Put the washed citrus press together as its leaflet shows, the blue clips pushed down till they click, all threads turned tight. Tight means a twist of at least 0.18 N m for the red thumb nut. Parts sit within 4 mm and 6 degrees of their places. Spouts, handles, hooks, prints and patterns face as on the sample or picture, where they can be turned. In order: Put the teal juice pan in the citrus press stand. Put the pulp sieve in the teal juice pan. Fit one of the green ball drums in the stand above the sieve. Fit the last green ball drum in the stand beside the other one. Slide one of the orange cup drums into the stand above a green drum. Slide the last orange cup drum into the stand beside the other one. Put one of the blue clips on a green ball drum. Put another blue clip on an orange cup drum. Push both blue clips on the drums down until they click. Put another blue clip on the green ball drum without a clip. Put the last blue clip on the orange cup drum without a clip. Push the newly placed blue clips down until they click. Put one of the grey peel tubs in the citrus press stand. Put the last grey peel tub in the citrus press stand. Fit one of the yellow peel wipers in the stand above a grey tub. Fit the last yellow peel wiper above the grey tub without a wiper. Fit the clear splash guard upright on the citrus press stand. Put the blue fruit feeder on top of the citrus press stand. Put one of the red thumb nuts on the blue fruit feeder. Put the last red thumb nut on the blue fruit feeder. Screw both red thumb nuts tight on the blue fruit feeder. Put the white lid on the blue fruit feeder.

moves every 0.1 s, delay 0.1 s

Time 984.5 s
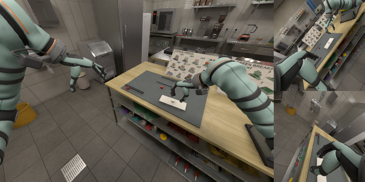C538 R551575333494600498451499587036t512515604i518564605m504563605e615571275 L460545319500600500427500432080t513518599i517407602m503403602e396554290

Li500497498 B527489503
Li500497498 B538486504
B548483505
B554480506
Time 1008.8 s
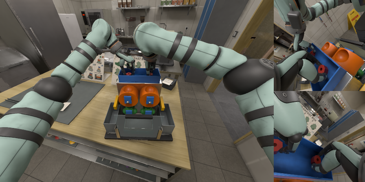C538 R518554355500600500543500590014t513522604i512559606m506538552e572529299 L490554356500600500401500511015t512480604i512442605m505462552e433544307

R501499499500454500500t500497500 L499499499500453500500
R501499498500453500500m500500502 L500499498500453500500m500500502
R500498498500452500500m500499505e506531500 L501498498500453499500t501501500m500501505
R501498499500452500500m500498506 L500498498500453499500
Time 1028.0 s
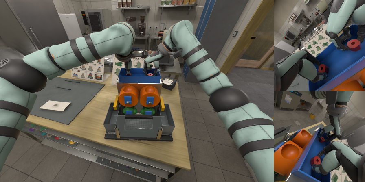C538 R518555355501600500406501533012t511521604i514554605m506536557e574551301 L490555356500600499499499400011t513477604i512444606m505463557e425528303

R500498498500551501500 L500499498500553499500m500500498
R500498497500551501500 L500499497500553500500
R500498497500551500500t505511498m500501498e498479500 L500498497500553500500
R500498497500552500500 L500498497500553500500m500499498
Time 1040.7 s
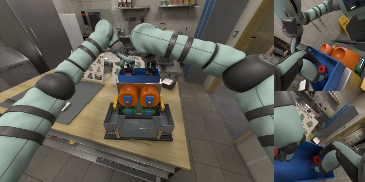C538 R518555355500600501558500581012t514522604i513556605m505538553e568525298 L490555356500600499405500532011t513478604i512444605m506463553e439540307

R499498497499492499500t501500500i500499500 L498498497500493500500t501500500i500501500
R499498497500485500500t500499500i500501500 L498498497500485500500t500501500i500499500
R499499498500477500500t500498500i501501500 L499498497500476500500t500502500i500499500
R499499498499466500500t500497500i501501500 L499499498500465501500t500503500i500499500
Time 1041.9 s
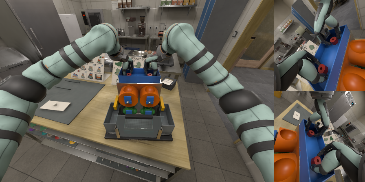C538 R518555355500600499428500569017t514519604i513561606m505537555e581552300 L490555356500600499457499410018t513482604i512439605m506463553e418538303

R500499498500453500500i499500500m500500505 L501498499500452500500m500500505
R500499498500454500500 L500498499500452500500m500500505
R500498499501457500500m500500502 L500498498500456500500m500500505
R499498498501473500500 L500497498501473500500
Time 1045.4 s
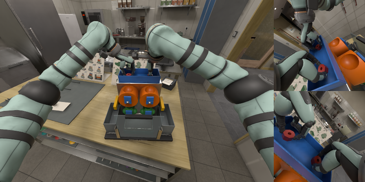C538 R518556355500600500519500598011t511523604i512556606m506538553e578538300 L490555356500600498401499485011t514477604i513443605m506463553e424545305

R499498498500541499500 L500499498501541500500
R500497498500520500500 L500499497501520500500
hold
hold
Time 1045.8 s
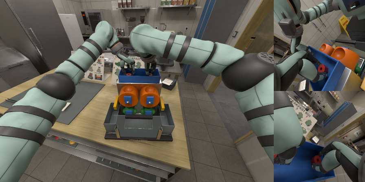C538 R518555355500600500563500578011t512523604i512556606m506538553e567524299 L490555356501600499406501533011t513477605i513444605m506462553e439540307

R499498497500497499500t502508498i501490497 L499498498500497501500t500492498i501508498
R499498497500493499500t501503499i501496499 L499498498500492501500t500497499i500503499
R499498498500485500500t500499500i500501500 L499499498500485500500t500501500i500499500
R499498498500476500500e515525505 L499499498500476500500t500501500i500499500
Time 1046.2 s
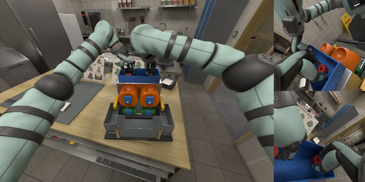C538 R518555355500600500556500583012t513523604i512558606m506538553e568525299 L490555356500600499403500524012t513478604i513443605m506462553e437541307

R500498498499466500500t499498500i500501500 L499498498500465500500t501502500i500498500
R500499498499458500500t499497500i500501500 L500498499500457500500t501502500i500498500e470511495
R500499498500454500500t500495500i501502500 L500499499500454500500t501503500i500498500
R501499499500453500500i501503499 L500499498500453500500t500502500
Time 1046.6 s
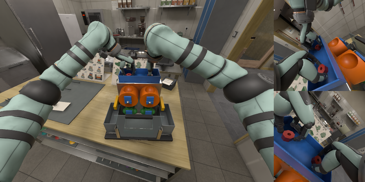C538 R517555354500600499504500600016t512520604i512560606m506538553e577537300 L490555356499600499405499469016t513480605i513440605m506462553e425545306

R501498499500452500500t500498500i500502500m500500502 L500498498501453500500t500502500m500501504
R501499499500452500500i500500499m500499505 L500498498501453500500m500500505
R501499499500453500500i500499500m500498506e493520502 L501498498500453499500m500500505e505480498
R501499499500453500500m500499506 L500498499500453499500m499500505
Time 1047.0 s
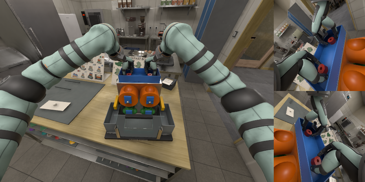C538 R518555355500600500437501578019t512518604i513562605m506537556e582549300 L490555356499600500449499414018t513482605i513439605m506463557e417539303

R500499499500453500500m500500504 L500498499500453500500m499501504
R500499499501453500500m500501503 L500498499500453500500m500501503
R500499498501453500500 L501498499500453500500m500500502
R500499498501456500500 L501498498500456500500
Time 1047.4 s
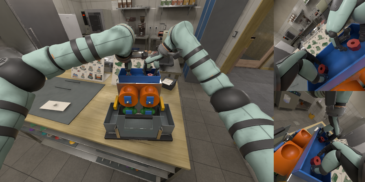C538 R518555355500600500401500517019t512517604i513562605m506537562e575551301 L490556356500600499518499402018t513482605i513439605m505464561e425527303

R500498498501473500500 L500497498501472500500
hold
R499498498500499499500
hold
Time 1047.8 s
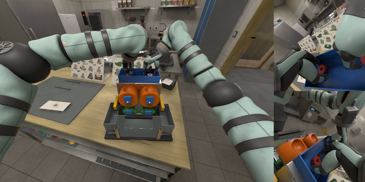C538 R518555355500600500401500484019t512517604i513562605m506537562e566545303 L490555356500600500549500413018t513482605i513439605m505463562e435518301

hold
hold
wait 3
R500498499
hold
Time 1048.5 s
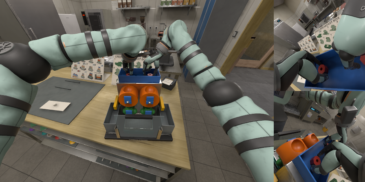C538 R518555355500600500401500484019t512517604i513562605m506537562e566545303 L490555356500600500549500413018t513482605i513439605m505463562e435519301

R500499498
hold
Rt500505500i500495500 Lt500495500i500505500
hold
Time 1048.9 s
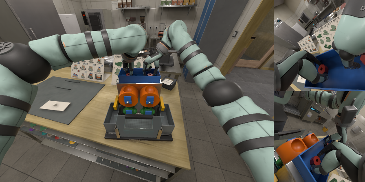C538 R518555355500600500401500484019t512517604i513562605m506537562e566545303 L490555356500600500549500413018t513482605i513439605m505463562e435519301

Ri500495500 Lt500495500
Rt500499500i500494500 Lt499500500i500505500
Lt500495499i500505499
Rt501505499i501495499 Lt501486496i502513496m500500498
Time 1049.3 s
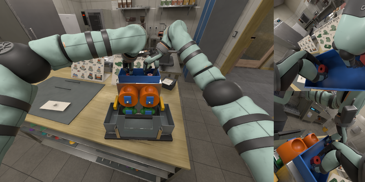C538 R518555355500600500401500484014t512520605i513556606m506537562e566545303 L490555356500600500549500413013t513479605i513443606m505463562e435519301

Rt502516496i502488496m500500498 Lt502477492i503521492m500500497
Rt502525492i503480492m500500497 Lt502476491i503522491
R501498498500510500500t502526491i503478491 L500498499500511500500t502476491i503522491m500500497
R500498498500529500500m500500497e520519498 L499499498500530500500
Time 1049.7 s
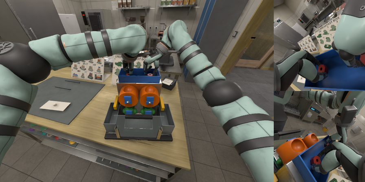C538 R518555355500600500401500486011t512522604i513554605m506537560e566545303 L490555356500600500547500412010t513477604i512445605m505463559e435519301

R500498498500542500500i504477491 L499499498500542500500m500500497
R500498499500546500500t504525491m500500497 L499498499500546499500
R500498498501546500500 L500498499500547499500
R499498497501546500500t508524492i498478490m500500497e515500496 L500498498500548500500i504523491m500500498
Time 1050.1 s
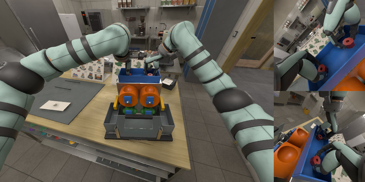C538 R518555355501600500411501546009t508523604i521553606m506537557e577551301 L490555356500600499486499401010t515477604i512444605m505463556e423530302

R499498497500535501500 L500498498500537500500
R500498498500517501500t513524492m500500498 L500498499500518499500t497478492m500500498
Rt513525491i504479491m500501498
L502498498
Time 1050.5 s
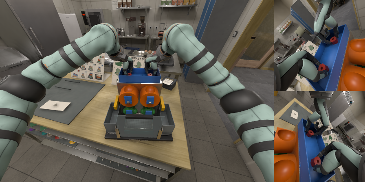C538 R518555355500600500437500578011t506522604i513553605m506537554e582551299 L490555356500600499446500416009t519476604i512444605m505463554e418539303

Lt493478492m500499499
Rt507513497i501489496 Lt496489497i502512497
Rt499500500i499500500m500499501 Lt501500500i500500501m500500501
Rt499499500i499501500 Lt501501500i500499500m500501501
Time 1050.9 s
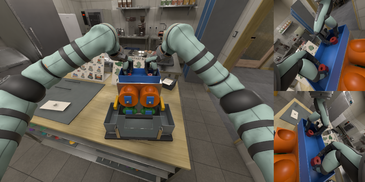C538 R518555355500600500437500578012t507522604i513554605m506538553e582551299 L490555356500600499447500415011t518477604i512444605m505462553e418539303

Rt500498500i499501500 Lt500501500i500499500
Rt501498500i500501500 Lt499502500i500499499
Rt501497500i500502500 Lt499502500i500498500
Rt503496500i500505500m500500503 Lt500503500i500497500
Rt504498500i500505499m500500505
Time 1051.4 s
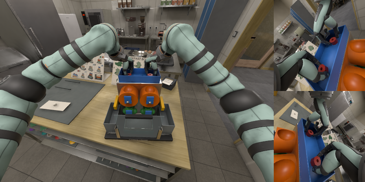C538 R518555355500600500437500578017t507518604i513558606m506537554e582551300 L490555356500600499446499416015t518479604i512440605m505463554e418539303

Rt504500500m500500505 Lt497502500i500499500m500500504
Rt503501500i500501500m499500505 Lt496502500i501500500m500500505
R500493498t502501500 L500494498t496501500m500500505
R500484498m500500503 L500485498t497501500m500500504
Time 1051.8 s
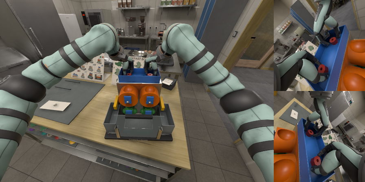C538 R518555355500600500437500578020t511517604i513562605m505537560e582551300 L490555356500600499446499416018t515482604i513439605m505464558e418539303

R502476496 L499477497m500500503
R504472493m500500501 L497472494
R509477482500499500500 L491476484500502500500
R518488468t501500500 L482488469501505500500m500500501
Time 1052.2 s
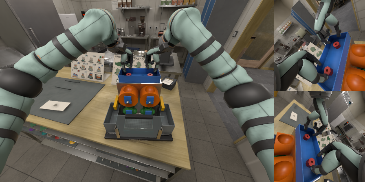C538 R519545353500600500437500578019t512517604i513562605m505537562e582544299 L489545354501600499446499416018t513482604i513439606m505464562e419534302

R523496458500499500500 L476496460500506500500
R525498455500498500500 L474498457500506500500e466503483
R526499455499498500500 L474499456499506500500e467504481
R525499456 L475499457499506501500
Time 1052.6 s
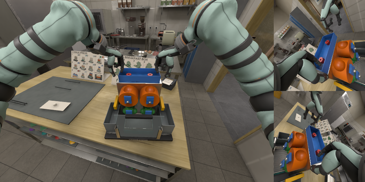C538 R529543335500600502435499576019t513517604i513562605m505537562e596543293 L479544338501600501439501421018t513482604i513439606m505464562e405533296

R525499456499498500500e532500476 L475499458499507501500
R525499456e530499474 L474499457499507500500
R525499456498498499500e530497471 L474499457499506500500
R525499456e529496468 L474499458499506501500
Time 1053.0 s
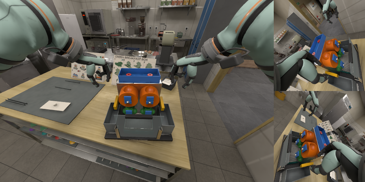C538 R540544317500600501434499575019t513517604i513562605m505537562e611543282 L468544320501600501432501427018t513482604i513439606m505464562e390533284

R522499461 L478499464499506501500
R516499471499499500500 L484499473499504500500
R510500483 L491500483498502500500
R504500493 L496500493
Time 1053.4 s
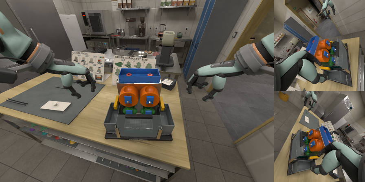C538 R548544303500600501433499574019t513517604i513562605m505537562e622541270 L459544307501600501427501432018t513482604i513439606m505464562e379532271

hold
hold
hold
B501504500
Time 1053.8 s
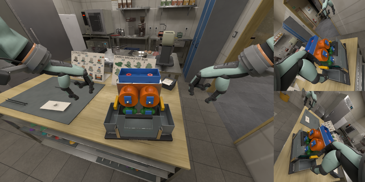C538 R548544302500600500433500574019t513517604i513562605m505537562e623541267 L459544306500600499427500432018t513482604i513439606m505464562e378532269

B503516499
B505531499
B507543499
R489497501 B509549499
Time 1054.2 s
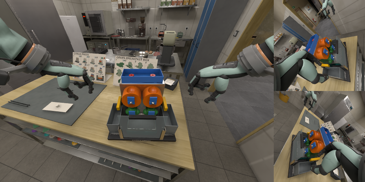C538 R547545302499600500433499574019t513517604i513562605m505537562e622541268 L458544306499600499427499432018t513482604i513439606m505464562e377532269

B509547498
B507537498
L509496497501501501500 B504523499
hold
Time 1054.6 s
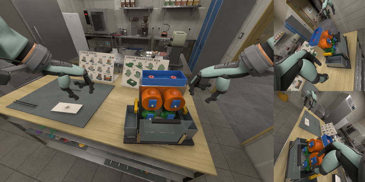C538 R550544302501600500433501574019t513517604i513562605m505537562e627541266 L460545306501600499426500433018t513482604i513439606m505464562e382531269

hold
hold
hold
hold
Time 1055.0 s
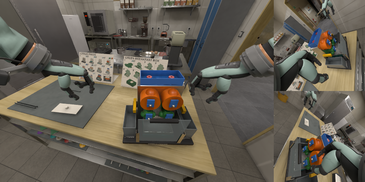C538 R548544302499600500433500574019t513517604i513562605m505537562e622541267 L459544306499600500426500433018t513482604i513439606m505464562e377532270

hold
hold
hold
hold
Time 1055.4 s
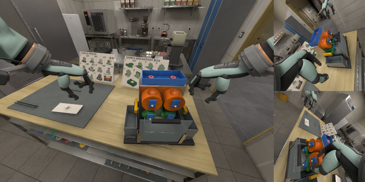C538 R549544302500600500433500574019t513517604i513562605m505537562e624541267 L459544306500600500426500433018t513482604i513439606m505464562e379532269

hold
Li500499500
Lt499505501i500494501m499499507
Lt499515501i502485501m499491525
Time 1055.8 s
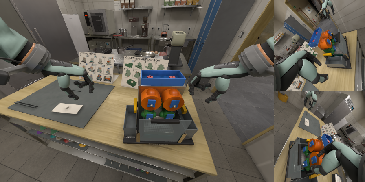C538 R548544302500600500433500574019t513517604i513562605m505537562e623541267 L459544306500600500426500433019t513483604i513438606m505464563e378532269

Lt500523500i505477500m499468539
Lt500522498i505481498m500450533
Lt500515497i503488497m501462517
Lt500507498i503494498m501477502
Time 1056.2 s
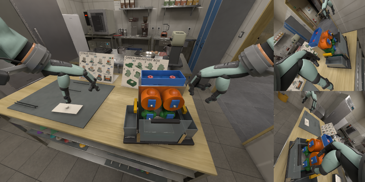C538 R548544302500600500433500574019t513517604i513562605m505537562e623541267 L459544306500600500426500433072t513506605i518415605m504426605e378532269

Lm501489499
hold
Lm500497500
L498500500t500491501i500509501m500506500
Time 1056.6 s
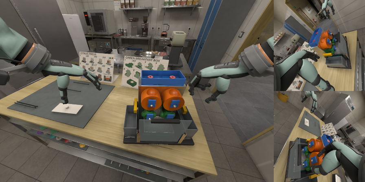C538 R549544302500600500433500574019t513517604i513562605m505537562e623541267 L459544306500600500426500433080t513510603i520411604m505411605e378532269

L490505505500498500500t500486501i500515501m500512500
L481511512500495500500t500485501i500516501m500512500
L471518518500493500500t500487500i500514500m500512500
L464522522501492500500t500487500i500513500m500512500
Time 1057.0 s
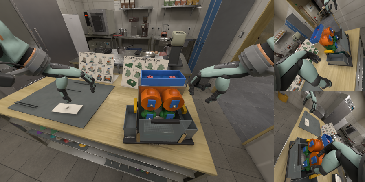C538 R548544302500600500433500574019t513517604i513562605m505537562e623541267 L453548310500600499429500429059t513496604i520427605m505422605e376533266

L462524524501492500500t500494500i500505500m500512500
L462523524500492501500t500495500i500505500m500505500
L462523524500491501500t500496500m500505500
L463524524501491501500t500499500i500499500m500501500
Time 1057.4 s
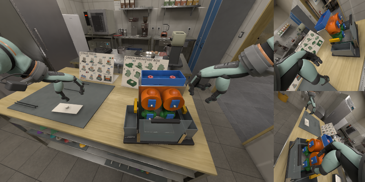C538 R549544302500600500433500574019t513517604i513562605m505537562e624541267 L436559321500600499439500421039t513487604i520436605m505434605e372535255

L463524524501492501500t500494499i500503500m500504499
L462523524501491500500t500499500i500501500m500502500
L462524524501491500500t500492499i500504500m500504500
L462524525500491501500t500501500i500499500m500500501
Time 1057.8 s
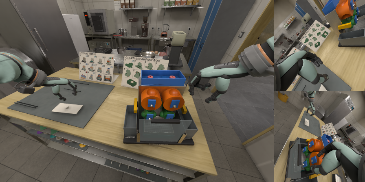C538 R549544302500600500433500574019t513517604i513562605m505537562e623541267 L419570332501600500450500414032t513483604i520438605m505437605e370537251

L463524525500491501500i500499500
L463524525501491501500m500499500
L463523524501492500500
L463523524501492500500
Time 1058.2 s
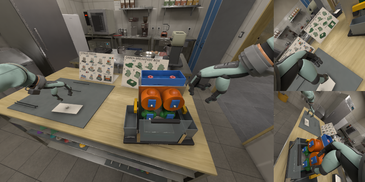C538 R549544302500600500433500574019t513517604i513562605m505537562e623541267 L403582344500600500461500408033t513483604i520438605m505438605e370543253

L464524525501491501500
L464524525500491501500
L464523525500491501500
L465524525501491501500
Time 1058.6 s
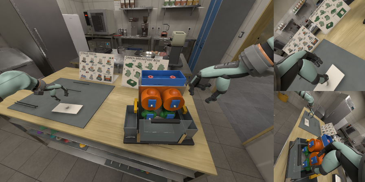C538 R549544302500600500433500574019t513517604i513562605m505537562e624541267 L386593355500600499473499404033t513484604i520438605m505438605e371552259

L467527523501492501500
L472530520501493501500
L481534514501495500500
L489535509501497500500
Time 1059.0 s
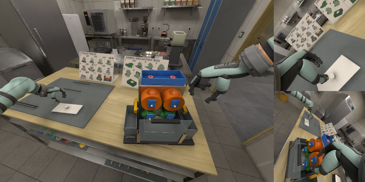C538 R549544302500600500433500574019t513517604i513562605m505537562e624541267 L372606364500600500484500401033t513484604i520438605m505438605e376562269

L496531505
L500522501500499501500
L502509500
L502501499
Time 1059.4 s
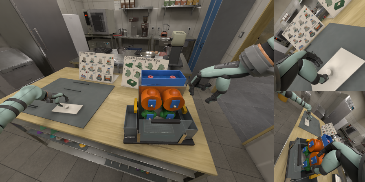C538 R549544302500600500433500574019t513517604i513562605m505537562e624541267 L369619366500600500486500401033t513484604i520438605m505438605e380569272

hold
hold
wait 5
L501497499
hold
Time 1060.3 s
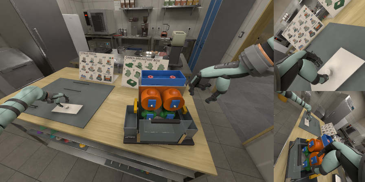C538 R549544302500600500433500574019t513517604i513562605m505537562e624541267 L369619366500600500487500401033t513484604i520438605m505438605e380569272

hold
L500506499
L500514498
L501517498
